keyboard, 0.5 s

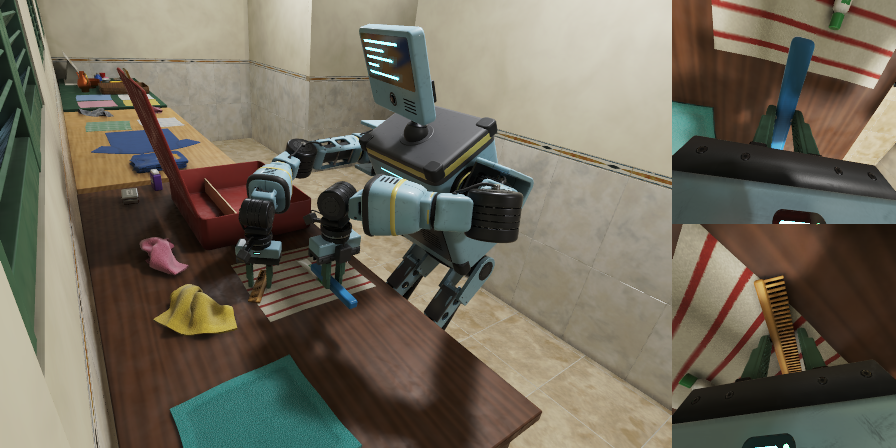R -166 639 888, 1 100 0, -100 1 4, 38. L 26 544 779, 0 100 1, 85 -1 53, 23. Base. Camera 654, 3 45 89, 100 -6 0

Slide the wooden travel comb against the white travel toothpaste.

R> x8 L> x3
